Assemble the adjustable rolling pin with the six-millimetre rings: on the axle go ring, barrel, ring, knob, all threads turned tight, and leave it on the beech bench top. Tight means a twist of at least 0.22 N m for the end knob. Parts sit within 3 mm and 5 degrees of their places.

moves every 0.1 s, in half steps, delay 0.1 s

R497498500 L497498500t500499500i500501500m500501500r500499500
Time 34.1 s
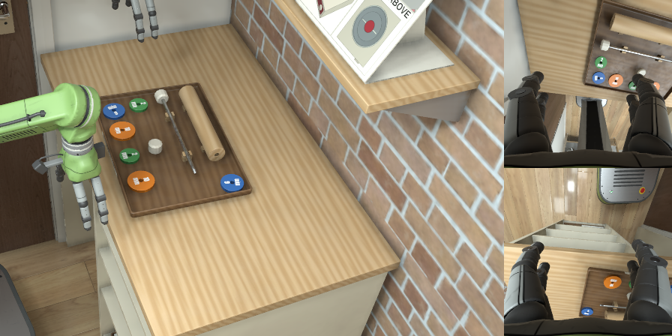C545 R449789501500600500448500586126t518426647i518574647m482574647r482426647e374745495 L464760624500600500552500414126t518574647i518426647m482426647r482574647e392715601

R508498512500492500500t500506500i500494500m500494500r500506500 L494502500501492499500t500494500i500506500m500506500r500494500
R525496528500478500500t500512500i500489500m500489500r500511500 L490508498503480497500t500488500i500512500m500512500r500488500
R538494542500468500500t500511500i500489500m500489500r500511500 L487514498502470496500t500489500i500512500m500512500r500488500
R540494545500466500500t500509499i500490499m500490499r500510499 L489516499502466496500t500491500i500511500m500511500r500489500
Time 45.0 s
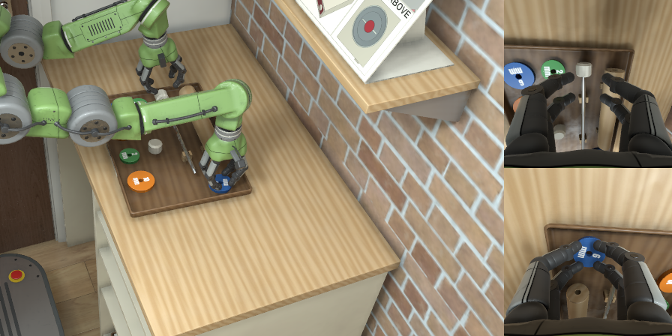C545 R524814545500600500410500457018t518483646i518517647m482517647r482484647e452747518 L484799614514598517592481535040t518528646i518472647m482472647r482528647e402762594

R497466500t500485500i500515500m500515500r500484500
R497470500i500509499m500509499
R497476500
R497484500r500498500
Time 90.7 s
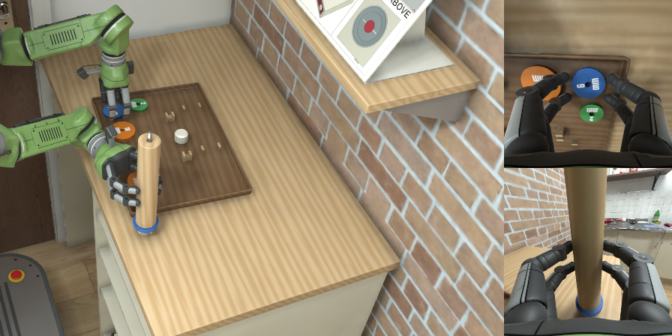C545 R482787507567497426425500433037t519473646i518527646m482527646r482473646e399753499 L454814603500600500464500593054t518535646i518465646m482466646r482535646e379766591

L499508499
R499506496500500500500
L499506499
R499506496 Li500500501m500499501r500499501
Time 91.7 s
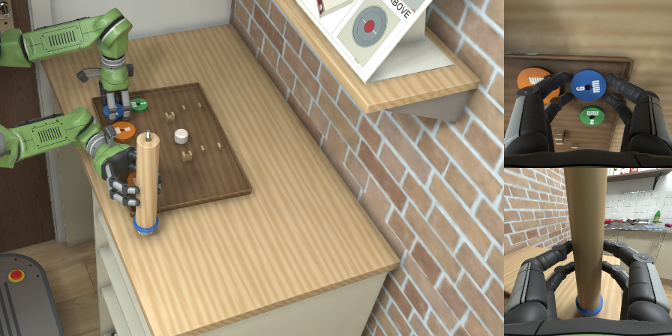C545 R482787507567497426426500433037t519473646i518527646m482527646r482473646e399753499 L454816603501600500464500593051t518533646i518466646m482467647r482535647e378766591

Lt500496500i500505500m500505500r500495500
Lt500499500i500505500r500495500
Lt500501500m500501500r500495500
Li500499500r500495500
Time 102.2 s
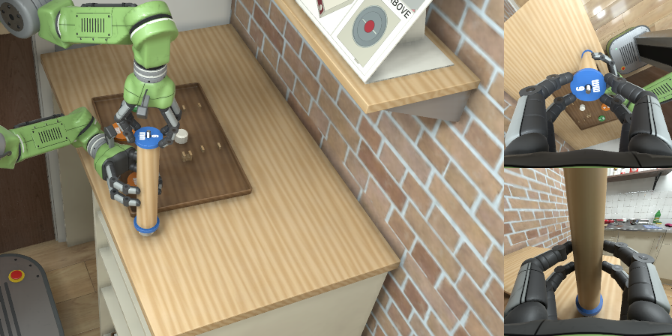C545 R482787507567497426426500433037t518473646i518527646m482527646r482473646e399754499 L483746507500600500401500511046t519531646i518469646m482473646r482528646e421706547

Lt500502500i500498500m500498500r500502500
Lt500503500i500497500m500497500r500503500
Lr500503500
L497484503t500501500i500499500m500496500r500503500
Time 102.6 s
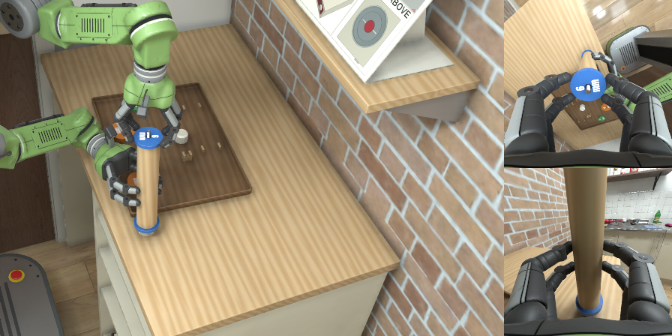C545 R482787507567497426426500433037t518473646i518527646m482527646r482473646e399754499 L483746507500600500401500511051t519534646i518467646m482470646r482530646e421706547

L498458504m500496500r500503500
Re501502501 L504448526500502500500i500499500e502454514
Re501504501 L511458560500508500500e501460534
L519480590500512500500
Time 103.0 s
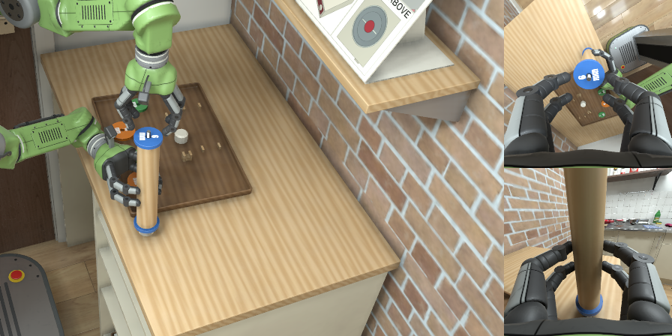C545 R482787507567497426426500433037t518473646i518527646m482527646r482473646e399754499 L484738510500600500401500512052t519534646i518466646m482466646r482533646e421700548

R496506498500502503500 L522496602500514500500
L519516604500514500500
R497506497 L513532598501514501500i500500501r500501501
L511546593501512501500
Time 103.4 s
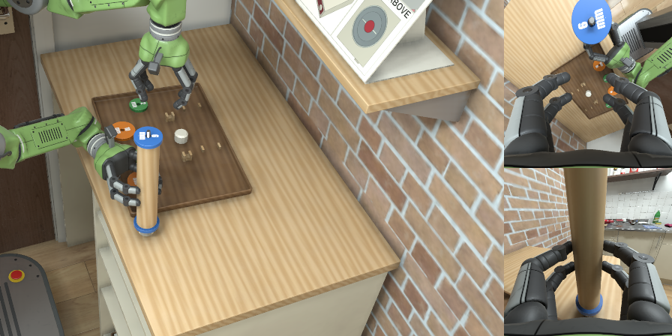C545 R482787507567497426426500433037t518473646i518527646m482527646r482473646e399754499 L489739531501600500402501522053t519534646i518466646m482466646r482533646e421700559

Re501502501 L510554588500512500500e493536546
L508560587500514500500
L508562587501514499500
L509568581501514499500
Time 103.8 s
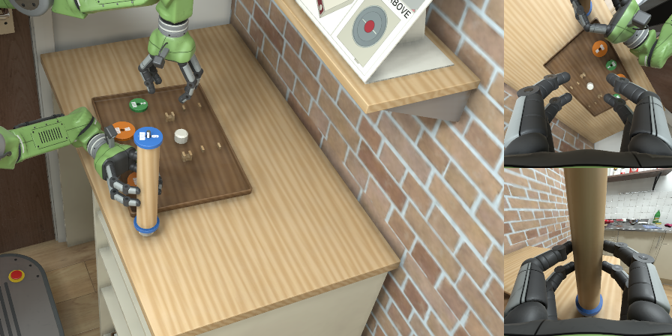C545 R482787507567497426426500433037t518473646i518527646m482527646r482473646e399754499 L491750549500600499405500531053t519534646i518466647m482466646r482535647e420708569

L509574576501514501500
L509578570501514501500
Ri499463484m499464485r499536485 L509584564501514499500
L510588556500512497500
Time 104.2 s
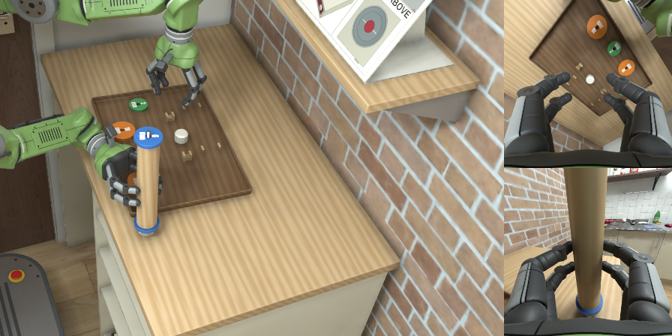C545 R482787507567497426426500433037t518473646i518527646m482527646r482473646e399754499 L494766565500600500409500541053t519534646i518466647m482466646r482534647e419718577

L510592550500512500500
L510594544500514500500
L511594542501514499500
L509586537500512497500
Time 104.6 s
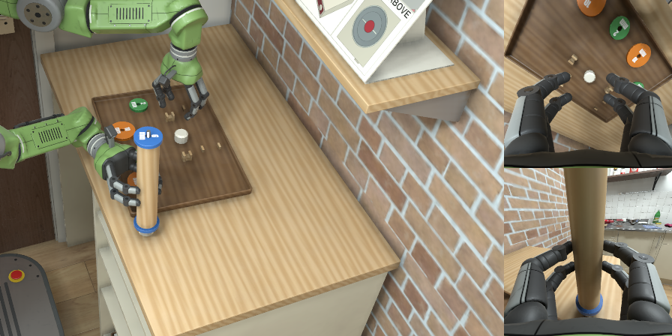C545 R482787507567497426426500433037t518473646i518527646m482527646r482473646e399754499 L496786576499600500413499550053t519534646i518466647m482466646r482534647e420726582

L507572529500510497500
L505552520500508497500
L502534514
L502518509500502500500
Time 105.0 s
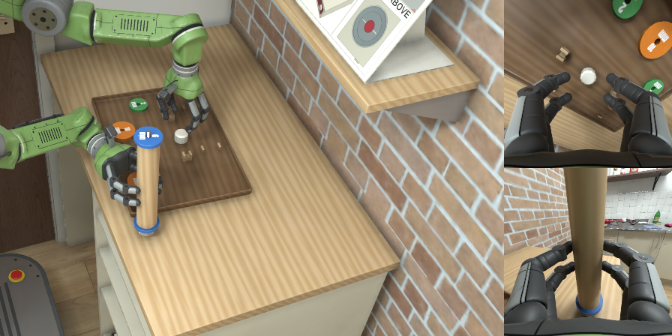C545 R482787507567497426426500433037t518473646i518527646m482527646r482473646e399754499 L498800581500600500417500556053t519534646i518466647m482466646r482534647e421731585

L501510504500502500500
hold
hold
L497498500
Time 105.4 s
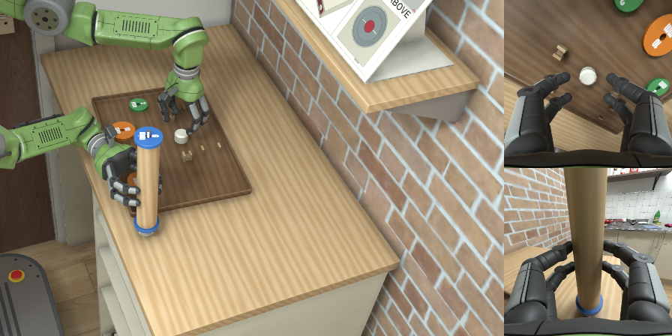C545 R482787507567497426426500433037t518473646i518527646m482527646r482473646e399754499 L498802582500600500417500556053t519534646i518466647m482466646r482534647e422731585

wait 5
L499498499
hold
hold
Rt500527489i499463483m499464484r499536484 L500500500
Ri499463484m499464484r499536484
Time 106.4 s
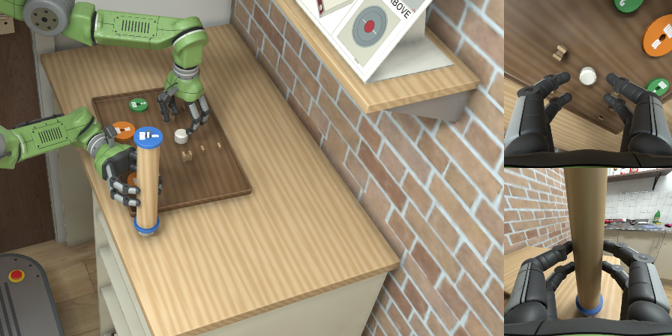C545 R482787507567497426426500433037t518473646i518527646m482527646r482473646e399754499 L498802582500600500417500556053t519534646i518466647m482466646r482534647e421731585

Ri499463484m499464485r499536485 L499502499t500498501i500503500m500502501r500497500
Ri499463484m499464485r499536485 L497516500t500496501i500505500m500505501r500495500
Ri499463484m499464485r499536485 L497530500t500495500i500505500m500505500r500495500
Ri499463483m499464484r499536484 L497534500t500494500i500506500m500506500r500494500
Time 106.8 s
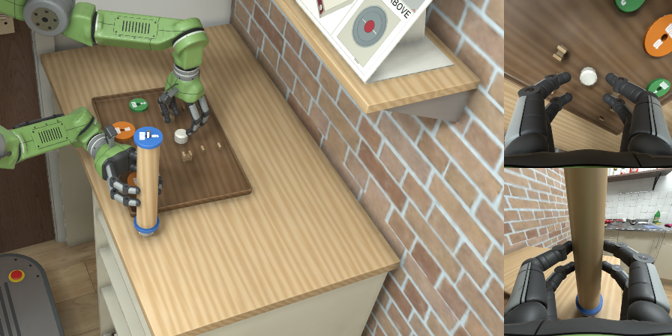C545 R482787507567497426426500433037t519473646i518527646m482527646r482473646e399754499 L498804582500600500417500556049t519532647i518468647m482468647r482532647e422731585

Ri499463483m499464484r499536484 L499530499t500494500i500506500m500505500r500494500
Ri499463484m499464485r499536485 L499526499t500493498i500510497m500511497r500490497
Ri499463484m499464485r499536485 L497524500t500498500i500502500m500502500r500498500
Ri499463484m499464485r499536485 L499518501
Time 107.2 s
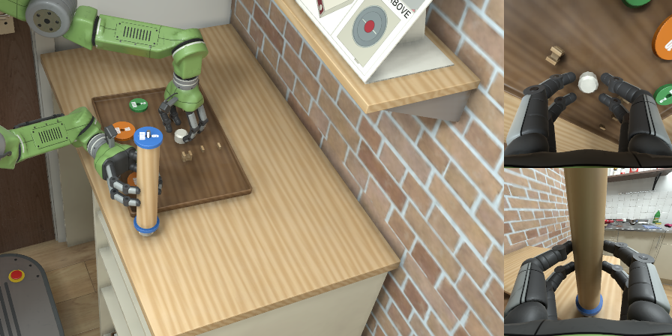C545 R482787507567497426426500433037t519473646i518527646m482527646r482473646e399754499 L498811582500600500417500556033t519525646i518476646m482475646r482525646e423732585

Ri499463483m499464484r499536484 L499516501m500497501
Ri499463483m499464484r499536484 L499512499i500499500r500501500
Ri499463484m499464485r499536485 L499508499
Ri499463484m499464485r499536485 L499504499
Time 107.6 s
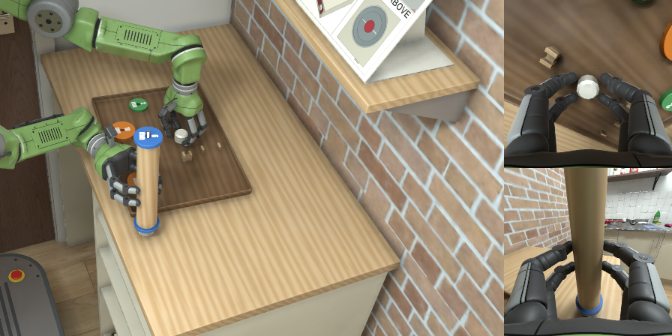C545 R482787507567497426426500433037t519473646i518527646m482527646r482473646e399754499 L498814582500600500417500556034t519525647i518475647m482475647r482525647e423732585

Ri499463484m499464485r499536485
Ri499463483m499464484r499536484
Ri499463483m499464484r499536484
Ri499463484m499464485r499536485 L499500501
Ri499463484m499464485r499536485
Ri499463484m499464485r499536485 Lt500497500i500503500m500503500r500497500
Ri499463483m499464484r499536484 Lt500491500i500508500m500508500r500492500
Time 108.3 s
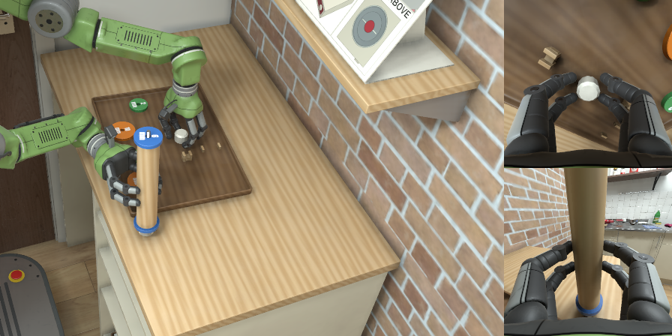C545 R482787507567497426426500433037t519473646i518527646m482527646r482473646e399754499 L498815582500600500417500556033t519525647i518475646m482475647r482525646e424732585

Ri499463483m499464484r499536484 Lt500488500i500512500m500512500r500488500
Ri499463484m499464485r499536485 Lt500497500i500503500m500503500r500497500
Ri499463484m499464484r499536484 Lt500492497i500511496m500512496r500489496
Ri499463484m499464485r499536485 Lt500497500i500502500m500503500r500498500
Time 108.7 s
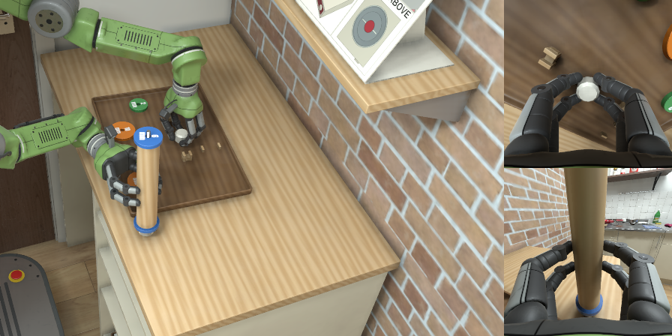C545 R482787507567497426426500433037t519473646i518527646m482527646r482473646e399754499 L498815582500600500417500556016t519516647i518484646m482484647r482516646e424732585

Ri499463484m499464485r499536485 Lt500496498i500506498m500506498r500494498
Ri499463484m499464485r499536485 Lt500488494i500519492m500518492r500481492
Ri499463483m499464484r499536484 Lt500479488i500531482m500531482r500469482
Ri499463483m499464484r499536484 Lt499478488i500532481m500532481r500468481
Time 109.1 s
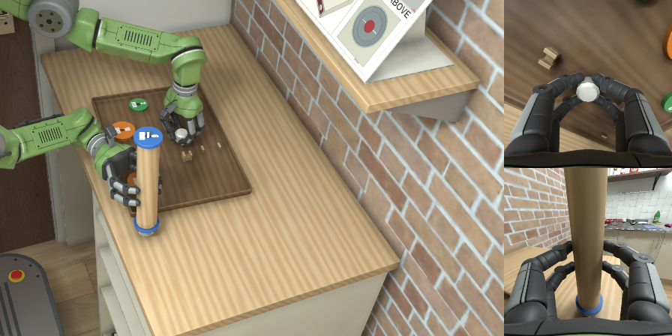C545 R482787507567497426426500433037t519473646i518527646m482527646r482473646e399754499 L498815582500600500417500556008t519512645i518488645m482488645r482513645e424732585

Ri499463484m499464484r499536484 L497492500t499479489i500531482m500529483r500469482
Ri499463484m499464484r499536484 L497464500t498481490m500527484
Ri499463484m499464485r499536485 L499434499
Ri499463484m499464485r499536485 L498414491500496500500t497481490m500528483
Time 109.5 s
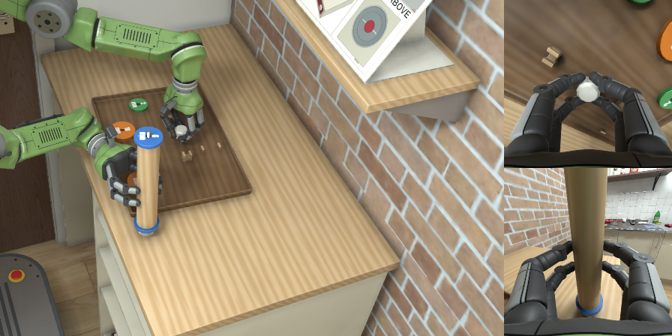C545 R482787507567497426426500433037t519473646i518527646m482527646r482473646e399754499 L498810582500600500417500556004t521508644i518488645m482492644r482511644e423733585

Ri499463484m499464485r499536485 L494408484500494500500
Ri499463483m499464484r499536484 L490402474500490500500t497482490m500527483r500471483
Ri499463483m499464484r499536484 L488398463501486501500t497483491i500530483m500526484r500472484
Ri499463484m499464484r499536484 L487398455500484503500i500529484m500525485r500473485
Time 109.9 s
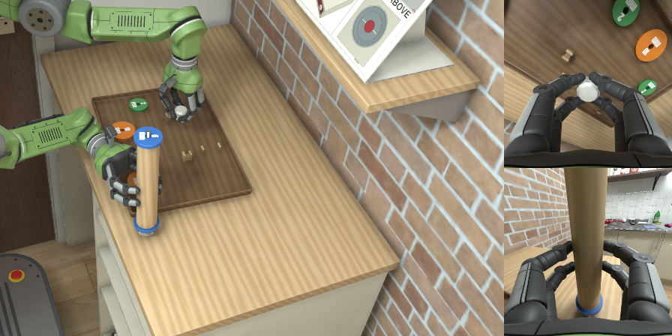C545 R482787507567497426426500433037t519473646i518527646m482527646r482473646e399754499 L497791578501600500414501552004t521508644i518488645m482492644r482510644e419731584

Ri499463484m499464484r499536484 L486398451500482503500t497484492i500528485m500524486
Ri499463484m499464485r499536485 L486400448501482501500i500527485m500523486r500474486
Ri499463484m499464485r499536485 L486402443500482500500i500527486
Ri499463484m499464485r499536485 L486408437499482501500t497485492m500522487r500475487
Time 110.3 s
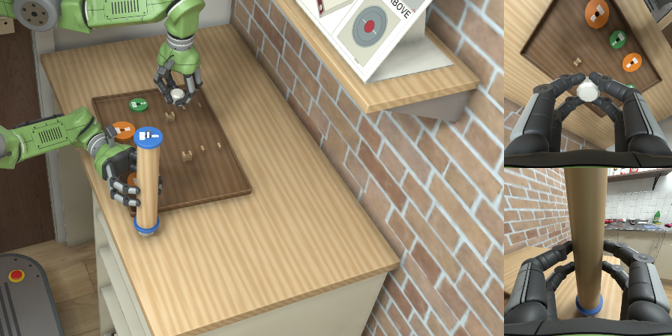C545 R482787507567497426426500433037t519473646i518527646m482527646r482473646e399754499 L494770568501600501409501541004t521508644i518488645m482492644r482510644e419724579

Ri499463484m499464484r499536484 L487412429500482503500i500526486r500476487
Ri499463484m499464484r499536484 L487418423500482503500t497486493i500525487m500521488
Ri499463484m499464485r499536484 L487422420500482500500r500477488
Ri499463484m499464485r499536484 L489426416500482500500
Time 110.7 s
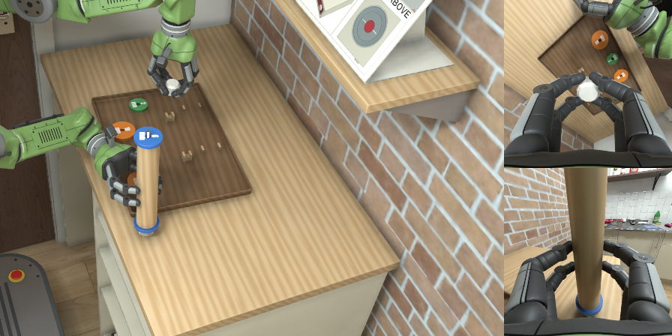C545 R482787507567497426426500433037t519473646i518527646m482527646r482473646e399754499 L492754555500600500405500530004t521508644i518488645m482492644r482510644e420714572

Ri499463484m499464485r499536485 L489428413500482500500
Ri499463484m499464484r499536484 L488432412499482501500i500524488m500520489r500478488
Ri499463484m499464484r499536484 L486438410499484501500
Ri499463484m499464485r499536484 L479454405500488500500
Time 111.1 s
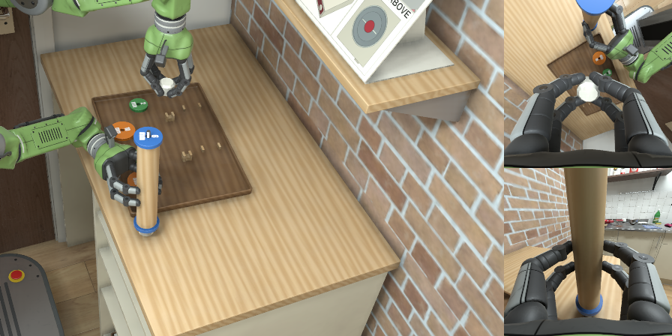C545 R482787507567497426426500433037t519473646i518527646m482527646r482473646e399754499 L489738535500600500401500515004t521509644i518488645m482492644r482510644e422703563

Ri499463484m499464485r499536484 L475470404
Ri499463484m499464484r499536484 L476486417499496499500t497487493i500523488m500519489r500478489
Ri499463484m499464484r499536484 L482494438
Ri499463484m499464485r499536484 L486500464
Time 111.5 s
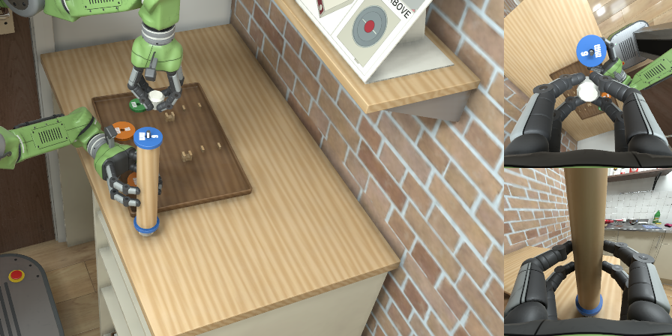C545 R482787507567497426426500433037t519473646i518527646m482527646r482473646e399754499 L485732516500600501401500510004t521509644i518488645m482492644r482510645e422697552

Ri499463484m499464485r499536484 L491500481
Ri499463484m499464485r499536484 L495500491
Ri499463484m499464484r499536484 L496500496
Ri499463484m499464484r499536484
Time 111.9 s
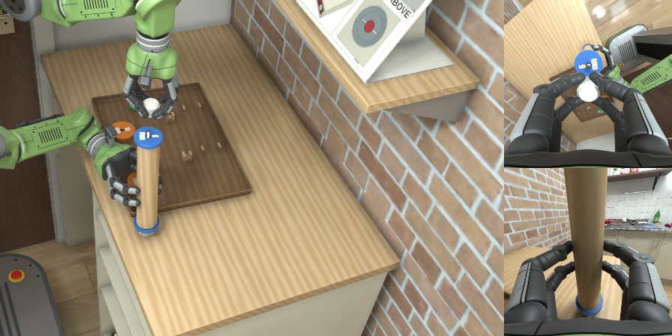C545 R482787507567497426426500433037t519473646i518527646m482527646r482473646e399754499 L484733512500600500401500510004t521509644i518488645m482492644r482510645e422697549

Ri499463484m499464484r499536484
Ri499463484m499464485r499536484
Ri499463484m499464485r499536484
Ri499463484m499464485r499536484
Ri499463484m499464484r499536484
Ri499463484m499464484r499536484
Ri499463484m499464485r499536484
Ri499463484m499464485r499536484
Ri499463484m499464485r499536484
Ri499463484m499464484r499536484
Ri499463484m499464484r499536484
Ri499463484m499464485r499536484
Ri499463484m499464485r499536484 L497498503
Ri499463484m499464485r499536484
Ri499463484m499464485r499536484
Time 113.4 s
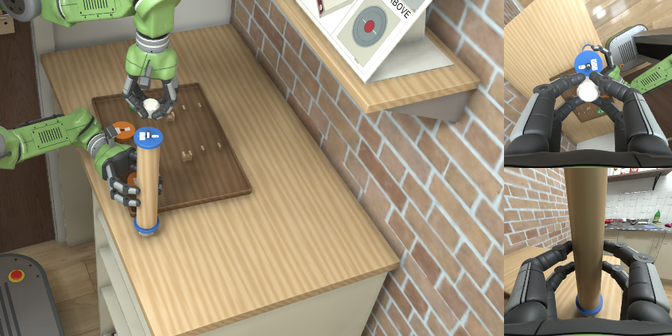C545 R482787507567497426426500433037t519473646i518527646m482527646r482473646e399754499 L483733512500600500401500510004t521509644i518488645m482492644r482510645e421698549

Ri499463484m499464485r499536484
Ri499463484m499464485r499536484
Ri499463484m499464485r499536484 L496504493
Ri499463484m499464485r499536484 L497516479
Ri499463484m499464484r499536484 L497522473e501510483
Ri499463484m499464484r499536484 L497520479e498506489
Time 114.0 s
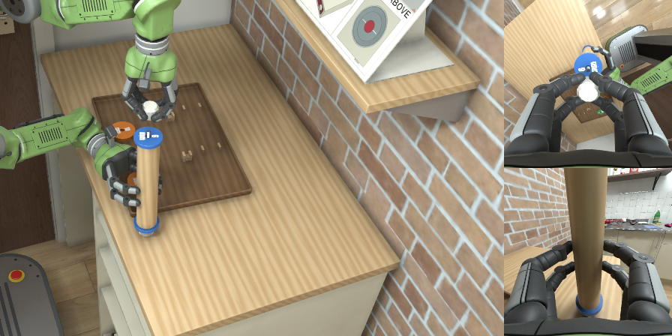C545 R482787507567497426426500433037t519473646i518527646m482527646r482473646e399754499 L483734510500600500401500510004t521509644i518488645m482492644r482510645e422699548

Ri499463484m499464485r499536484 L496512490e497504494
Ri499463484m499464485r499536484 L497508497e499504499
Ri499463484m499464485r499536484 L499504501e497502500
Ri499463484m499464485r499536484 L499502501e499500501
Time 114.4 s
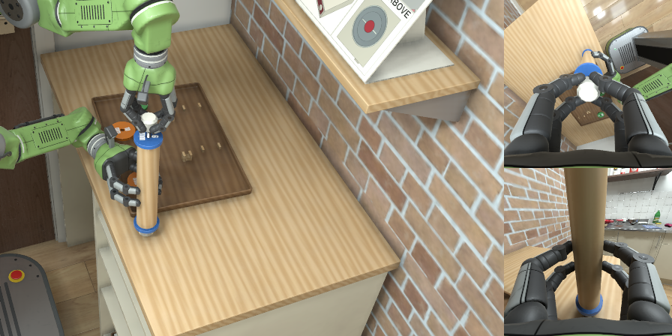C545 R482787507567497426426500433037t519473646i518527646m482527646r482473646e399754499 L483737507500600500401500510004t521509644i518488645m482492644r482510645e421700546

Ri499463484m499464485r499536484 Le500502500
Ri499463484m499464484r499536484
Ri499463484m499464484r499536484
Ri499463484m499464485r499536484
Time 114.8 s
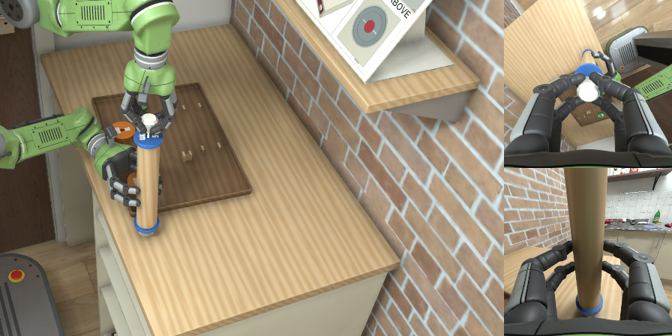C545 R482787507567497426426500433037t519473646i518527646m482527646r482473646e399754499 L483738507500600500401500510004t521509644i518488645m482492644r482510645e421700546

Ri499463484m499464485r499536484
Ri499463484m499464485r499536484
Ri499463484m499464485r499536484
Ri499463484m499464484r499536484 L496500501
Ri499463484m499464485r499536484 L496502501
Ri499463484m499464485r499536484 L497504503
Ri499463484m499464485r499536484 L499506501
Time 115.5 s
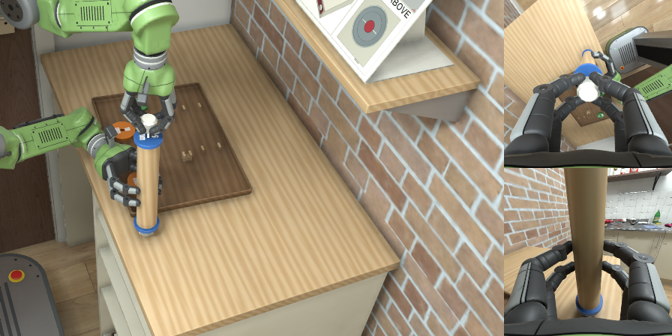C545 R482787507567497426426500433037t519473646i518527646m482527646r482473646e399754499 L483738507500600500401500510004t521509644i518488645m482492644r482510645e421700546

Ri499463484m499464485r499536484 L499506501
Ri499463484m499464485r499536484 L497506500
Ri499463484m499464485r499536484 L499506501
Ri499463484m499464484r499536484 L497508503
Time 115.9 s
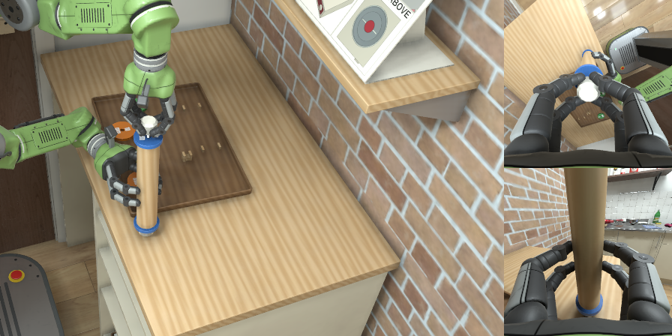C545 R482787507567497426426500433037t519474646i518527646m482527646r482473646e399754499 L483740507500600500401500510004t521509644i518488645m482492644r482510645e421701546

Ri499463484m499464484r499536484 L497508503
Ri499463484m499464485r499536484 L499508501
hold
Ri499463484m499464485r499536484
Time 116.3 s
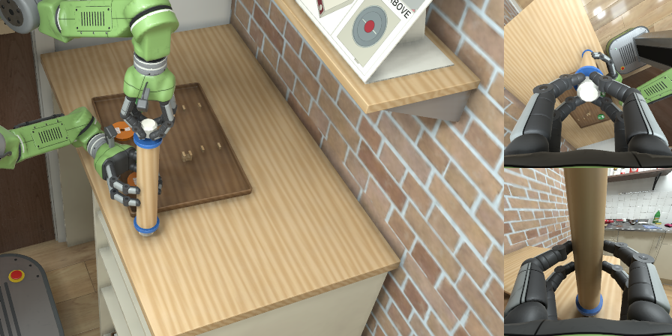C545 R482787507567497426426500433037t519473646i518527646m482527646r482473646e399754499 L483742507501600500401501510005t521509644i518488645m482492644r482510645e421703547

Ri499463484m499464484r499536484 L496500501
Ri499463484m499464484r499536484
Ri499463484m499464485r499536484
L499500501500514500500
L499500501500536500500
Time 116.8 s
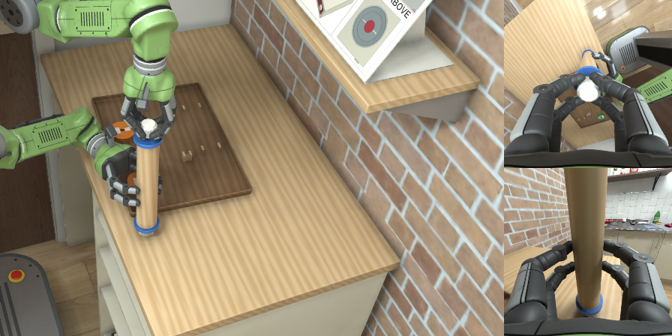C545 R482787507567497426426500433037t519474646i518527646m482527646r482473646e399754499 L483742507501600500401501510005t521509644i518488645m482492644r482510645e421703546

Ri499463484m499464484r499536484e500502500 L497500500500564500500e496484504
Ri499463484m499464484r499536484 L496500501500588500500
Ri499463484m499464485r499536484 L497500503500604500500
L497500503501610501500
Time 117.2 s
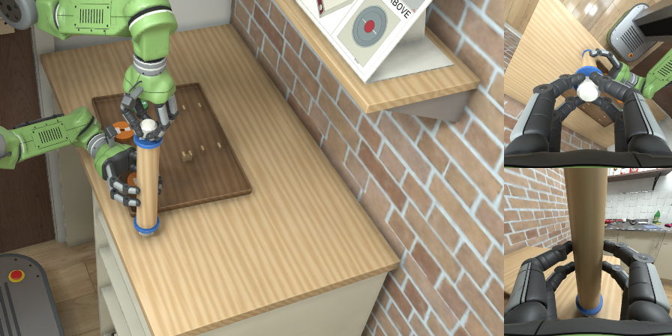C545 R482787507567497426426500433037t519474646i518527646m482527646r482473646e399754499 L483742507501600500414501550005t521509644i518488645m482492644r482510645e420701547

L499500501503612500500
Ri499463484m499464484r499536484 L499500501503612500500
Ri499463484m499464484r499536484 L497500503501612501500e500490500
Ri499463484m499464484r499536484 L497500503500612500500
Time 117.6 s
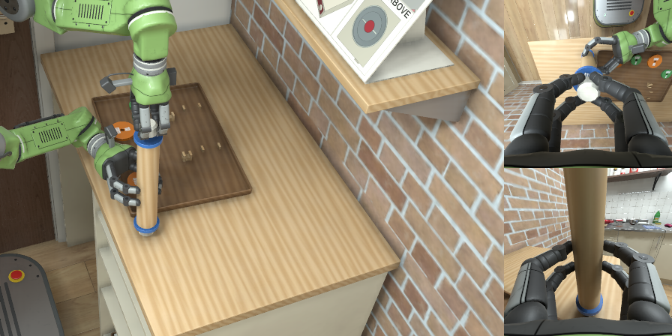C545 R482787507567497426426500433037t519473646i518527646m482527646r482473646e399754499 L483742507501600500476500597005t521509644i518488645m482492644r482510645e419696547

Ri499463484m499464485r499536484 L497500503501612499500e499500501
L497500503503612500500e500500500
Ri499464484m499464485r499536484 L497500503503612500500
Ri499464484m499464484r499536484e500498500 L499500501503612500500e501498499
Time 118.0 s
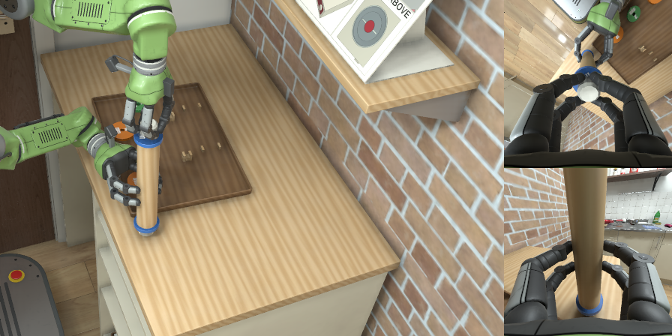C545 R482787507567497426426500433037t519473646i518527646m482527646r482473646e399755499 L483742507501600500554500584005t521509644i518488645m482492644r482510645e419696548

Ri499464484m499464484r499536484 L499500501501612499500e500504500
Ri499464484m499464485r499536484 L499500501501612499500e501504499
L497500503503610500500e501498499
L497500503503610500500e500500500
